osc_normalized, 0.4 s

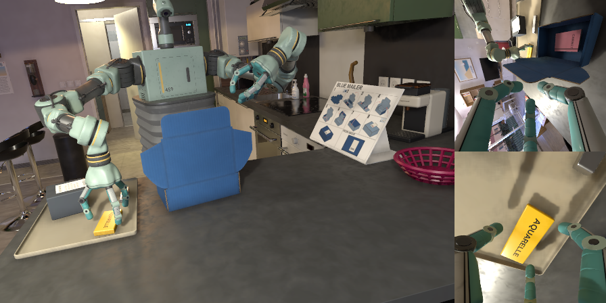R 542 -408 39, 0 0 -100, 37 93 0, 103, tips 0 -59 147, 52 30 147, -52 30 147. L 596 17 321, -7 -81 -58, -44 55 -71, 29, tips 0 23 147, 20 -11 146, -19 -11 146. Base. Camera 1443 -477 451, -85 43 -30, 48 87 -9

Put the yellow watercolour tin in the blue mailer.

[-0.001, 0.000, -0.076, 0.000, 0.000, 0.000, -0.24, 0.000, 0.013, 0.000, -0.035, -0.022, 0.000, 0.034, -0.021, 0.000, 0.000, 0.000, 0.000, 0.000, 0.000, 0.000, 0.58, 0.000, 0.000, 0.000, 0.000, 0.000, 0.000, 0.000, 0.000, 0.000, 0.000, 0.000, 0.000]
